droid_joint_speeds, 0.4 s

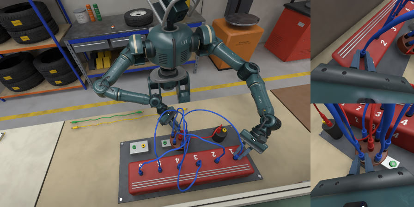R joints 73 44 -98 117 -145 42 49, 468 -45 108, 52 51 -69, 71 -71 1, 14. L joints 74 33 -80 46 -60 55 -64, 675 203 127, 35 -62 -70, -87 -49 0, 14. Torso joints 415. Base. Camera 870 -172 832, -65 2 -76, 13 99 -8

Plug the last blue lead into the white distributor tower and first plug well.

[0.08, 0.06, 0.01, 0.13, -0.05, 0.02, 0.08, 0.74, 0.05, 0.13, 0.03, 0.24, 0.01, -0.03, 0.10, 0.74, 0.000, 0.000, 0.000, 0.000]
